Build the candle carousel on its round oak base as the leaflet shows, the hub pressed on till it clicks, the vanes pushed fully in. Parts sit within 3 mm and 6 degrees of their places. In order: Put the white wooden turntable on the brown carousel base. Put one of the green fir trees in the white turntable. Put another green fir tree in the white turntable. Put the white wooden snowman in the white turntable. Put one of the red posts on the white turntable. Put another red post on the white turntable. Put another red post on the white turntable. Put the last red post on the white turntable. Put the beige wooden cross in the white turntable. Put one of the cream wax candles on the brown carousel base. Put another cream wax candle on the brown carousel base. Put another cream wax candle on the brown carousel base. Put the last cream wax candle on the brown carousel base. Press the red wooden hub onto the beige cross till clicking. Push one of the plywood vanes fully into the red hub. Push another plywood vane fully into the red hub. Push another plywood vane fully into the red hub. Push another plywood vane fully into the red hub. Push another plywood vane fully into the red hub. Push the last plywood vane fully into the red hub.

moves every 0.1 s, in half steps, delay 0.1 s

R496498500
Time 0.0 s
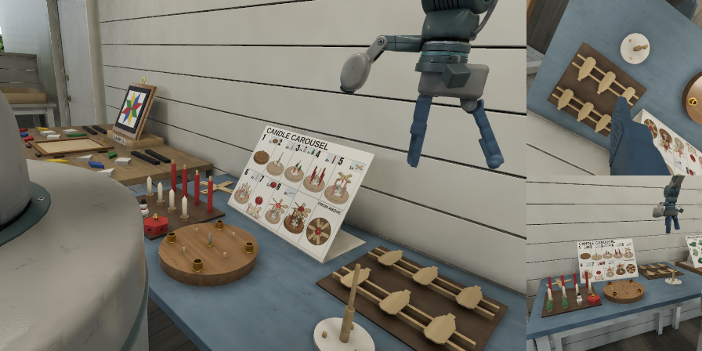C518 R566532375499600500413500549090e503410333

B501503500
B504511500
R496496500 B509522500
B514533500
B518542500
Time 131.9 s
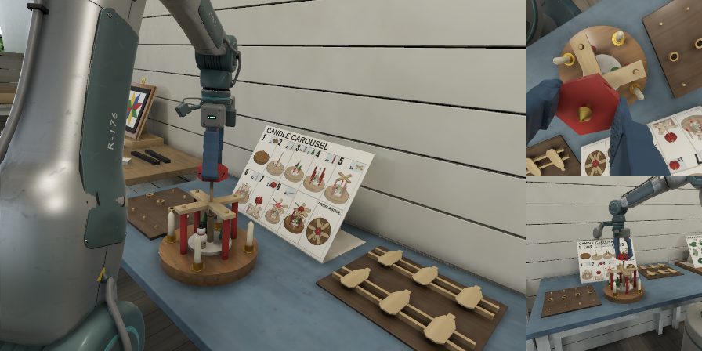C518 R477559428500600501500499600059e463468338

R500512498
R500514498
R500518498
R500520498
R502512496
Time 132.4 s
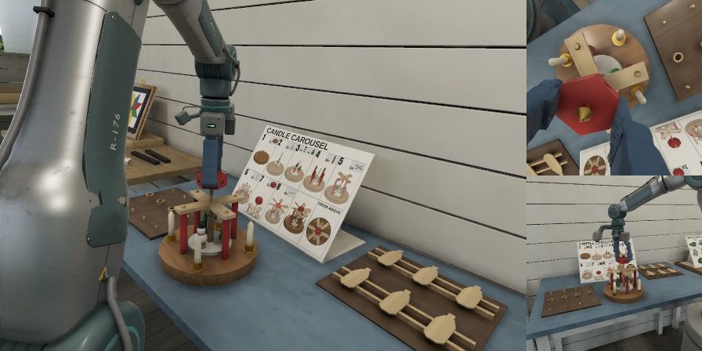C518 R476563429500600500500500600059e463469340

hold
hold
R500504498
hold
R500502498
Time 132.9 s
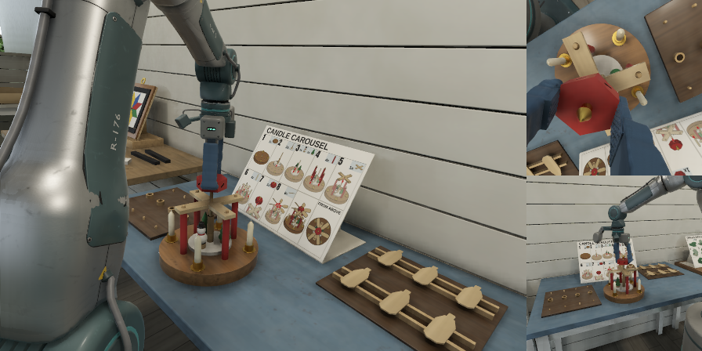C518 R476564429500600500500500600059e463469340

R500496496
R500492496
R502486496
R502486498
R502490498
hold
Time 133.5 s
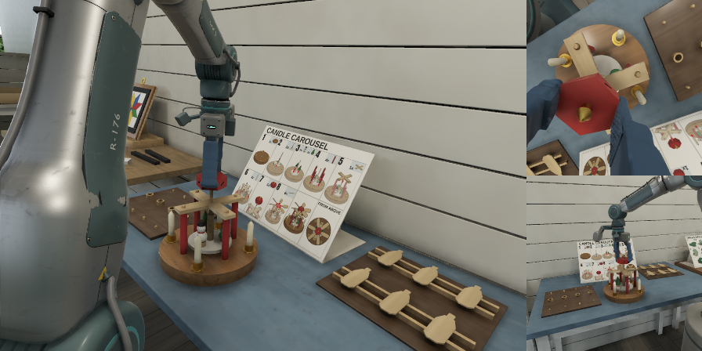C518 R476563429499600500500500600059e463469339

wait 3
R502496496
hold
hold
R504500496500510500500
R506506496500518500516
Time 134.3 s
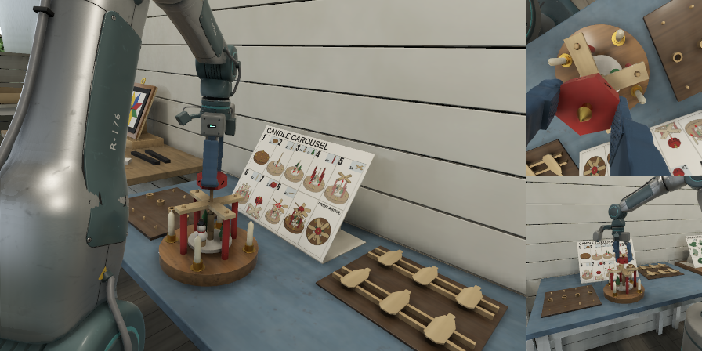C518 R476563429499600500500500600059e463469339

hold
R502502496500506498500
hold
R500492498
R500470502
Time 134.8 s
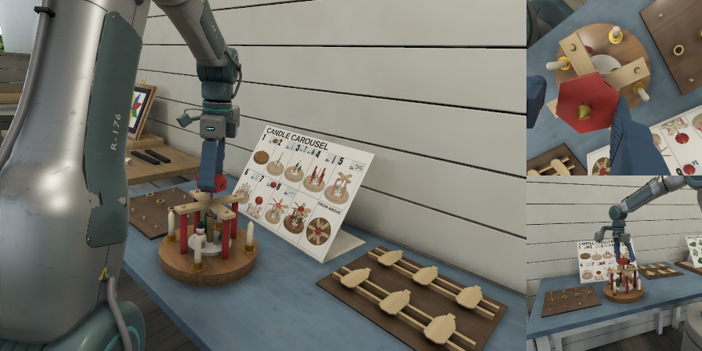C518 R477564428500600500508500600075e463469339

R506446504500498500470
R534444493500490496500
R567464481502482490500
R597506468505474486500
R611540464507472484500
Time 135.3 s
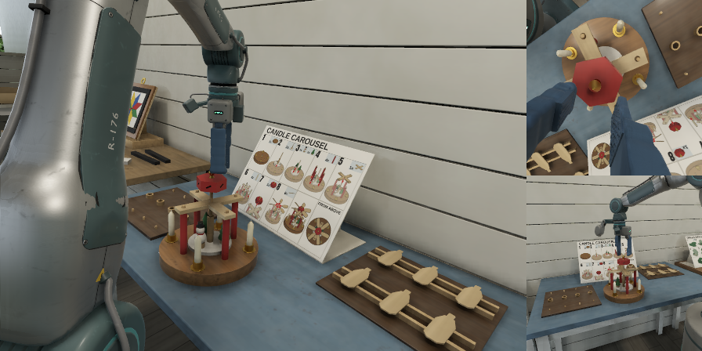C518 R486555427504600501500499600045e465468335

R618562463507470482500
R617564465509468482500
R618564463509468482500
R620562463511468482500
R617564465511470482500
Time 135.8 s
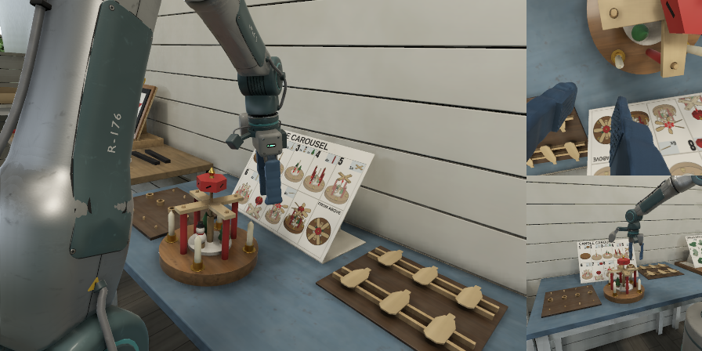C518 R512569419514599510475494597045e470467332

R617564465513470482500
R615564466513470484500
R615562464513468484500
R609558466513470486500
R597554470512474488500
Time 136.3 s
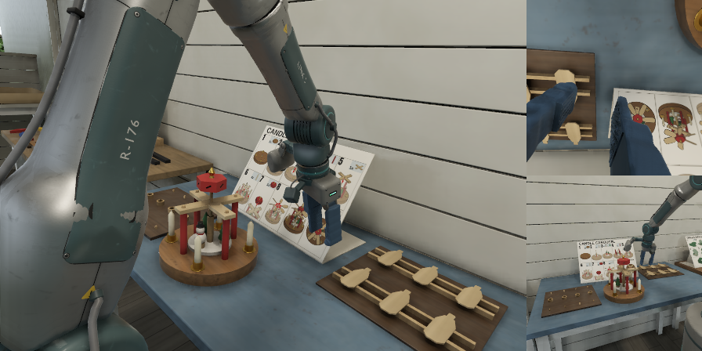C518 R541585411522594525449489586045e480469333

R575540477508482490500
R551526484506488492500
R524512491504494494500
R508504496
hold
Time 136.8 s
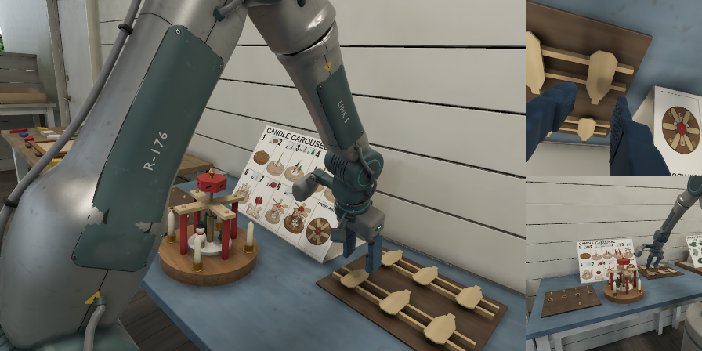C518 R558594406523591535436487576045e491473334

hold
hold
hold
R496498500
R494498502
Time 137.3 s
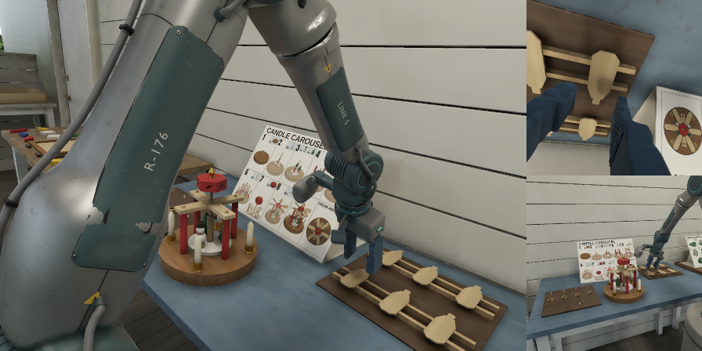C518 R558594406524591535436487576045e491473335

hold
hold
hold
R498520498
R500540498
R500548498500500502500
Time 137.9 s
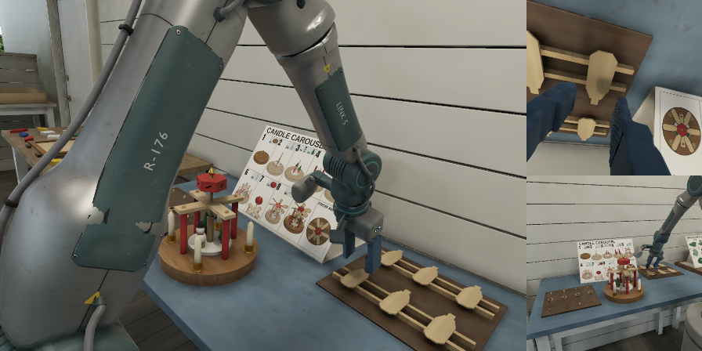C518 R557595406524591535436487576045e491473335

R502536496
R500528494
R502522494500500500482
R500512496
hold
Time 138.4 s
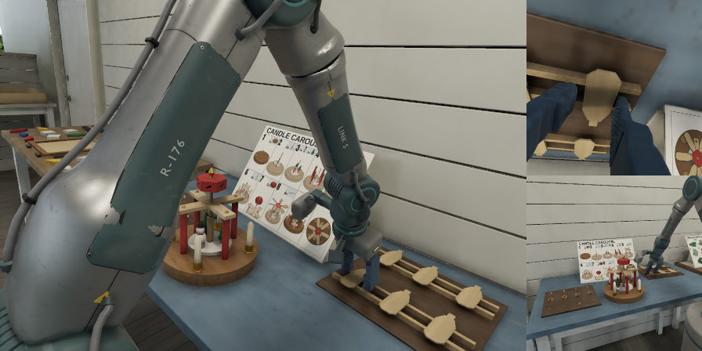C518 R558605406523591535436487576045e496477339

hold
hold
hold
R498494500500500498492
R498470500
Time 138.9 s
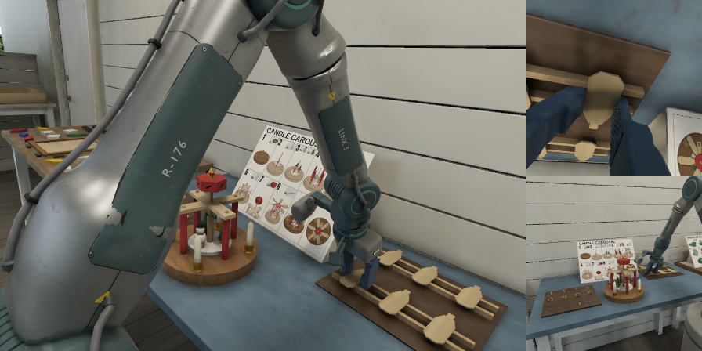C518 R558606405523591535436487576035e496477339

R494442502500494498500
R478428507496470496500
R457436514492442494500
R441450524490420490500
R435460527490410488500
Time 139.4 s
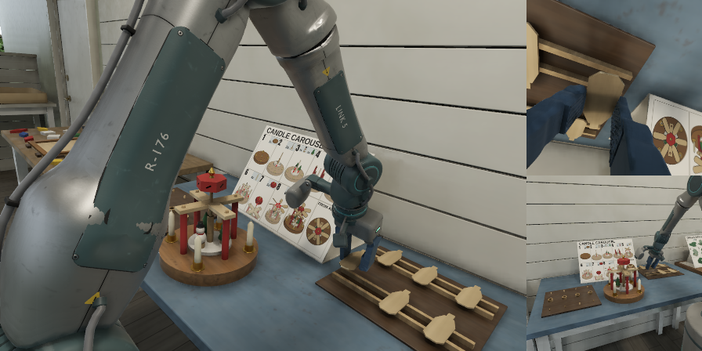C518 R554594407519591537422491562034e490473334

R433464527495406486500
R431464525497406484500
R431464525501408484500
R431464527503408484500
R433464527507408486500
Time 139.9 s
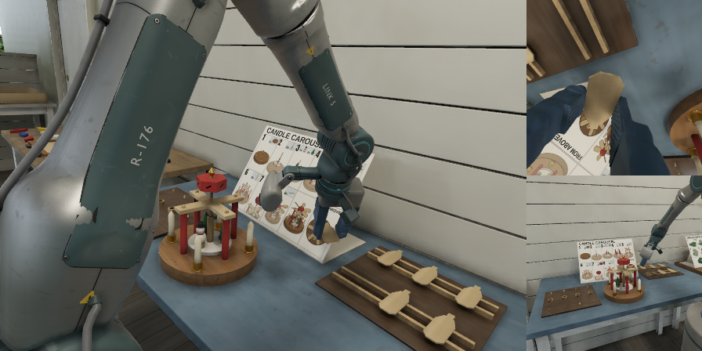C518 R538585414500592540401506488034e485470332

R431464525509406486500
R431464525511406486500
R431464523512406488500
R431464523514408493500
R433462523516408495500
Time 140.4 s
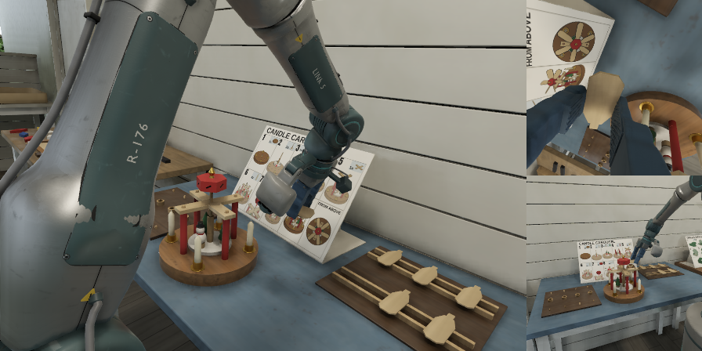C518 R521576421479590538442520421034e483470333

R433462523516408497500
R433464521518408501500
R437468518516416503500
R445472514514428505500
R460476510510446504500
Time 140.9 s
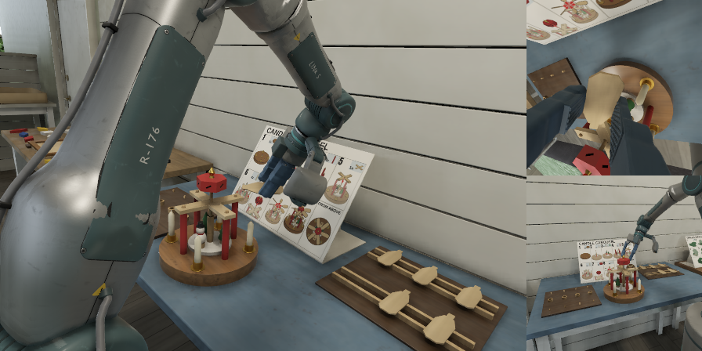C518 R505568426455586524514534407034e484473340

R472484507506464504500
R486490501504482502500
hold
R498496498
hold
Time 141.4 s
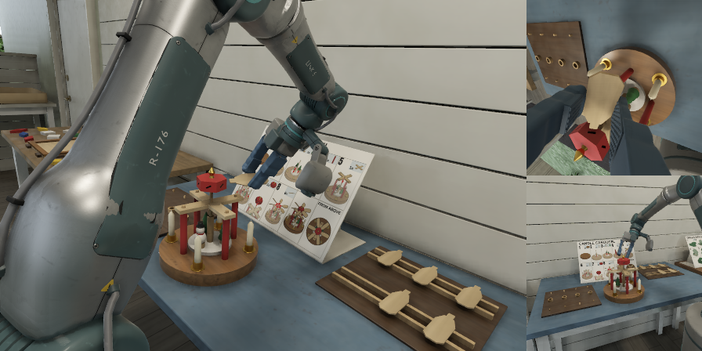C518 R499564428448584515539539417034e485475345

hold
R490496496498498500500
R482494491498496498500
R476494489
R478496487
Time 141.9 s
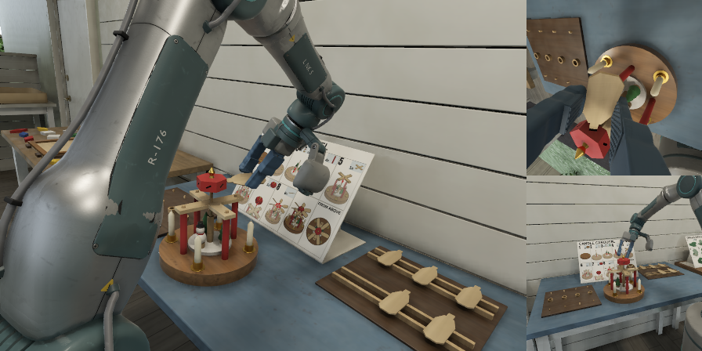C518 R497564427448585513541538417034e484475345

R478498487
R480498489
R486496493
R492498496
hold
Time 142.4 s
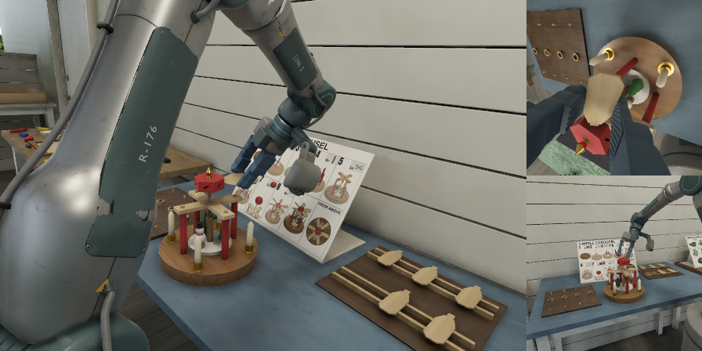C518 R493564425449585514541538417034e481473342

R498500498
R500500498
hold
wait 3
R500496498500498498500
R500496500500496498500
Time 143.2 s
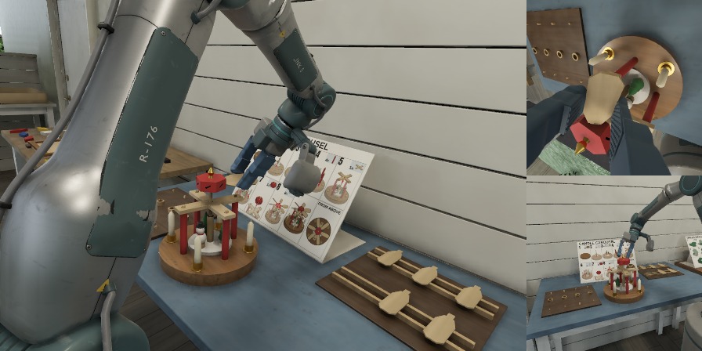C518 R493564425448585513541538417034e481473342

R500496500502494498500
R500498500502494498500
R500498500502496498500
R500496502500496498514
hold
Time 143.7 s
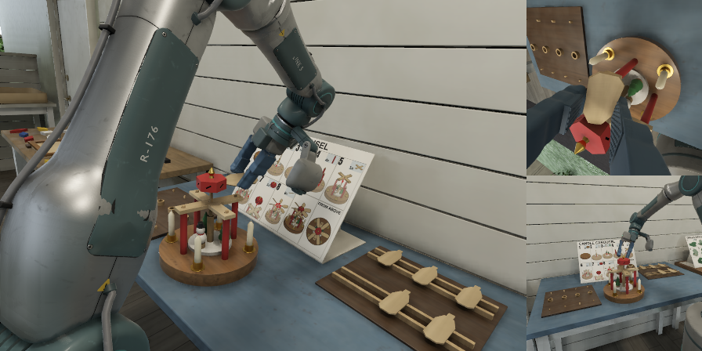C518 R493564426449585512545538419034e481473343

hold
hold
R500496496
R512482492
R529466487502502500497
